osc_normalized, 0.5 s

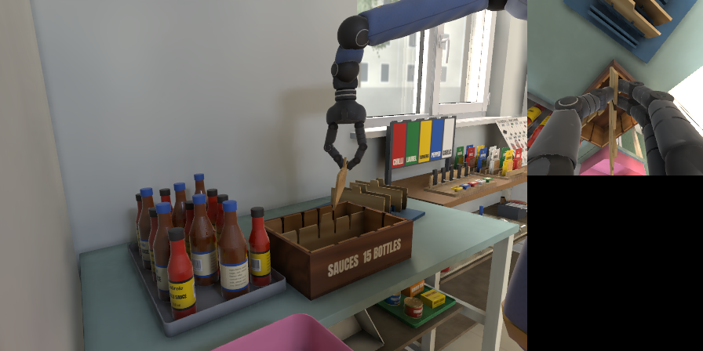R 689 -30 223, -8 3 -100, -71 -71 3, 0, tips 0 -11 176, 15 9 178, -15 10 178. Base. Camera -34 571 387, 89 -41 -21, -43 -90 -4

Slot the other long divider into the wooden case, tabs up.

[-0.400, 0.034, -0.008, -0.043, 0.071, -0.558, 1.00, 0.000, 0.000, 0.000, 0.000, 0.000, 0.000, 0.000, 0.000, 0.000, 0.000, 0.000, 0.000]
